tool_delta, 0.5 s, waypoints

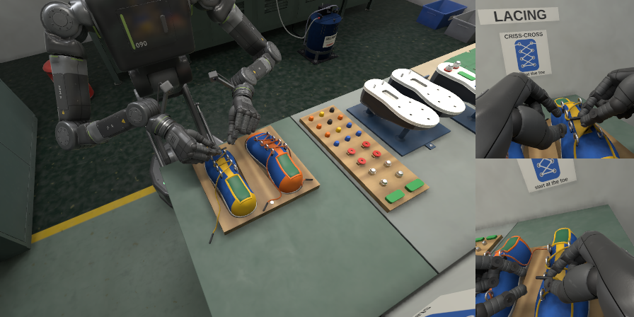R -79 504 413, 81 57 12, 25 -15 -96, 0, tips 15 38 125, 16 54 126, 7 45 65, -10 41 59, -21 41 53. L -36 494 444, -31 58 -76, -39 65 65, 3, tips 15 -33 125, 16 -58 126, 6 -44 69, -10 -41 61, -22 -40 55. Base. Camera 604, -3 80 61, 100 4 0

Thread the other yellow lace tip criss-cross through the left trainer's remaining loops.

R498512494491465486500t501507498i501493498r500499501l500500500 L489497506518470492501t500499500i500497500m500500505r500501505l500501504 B500500500
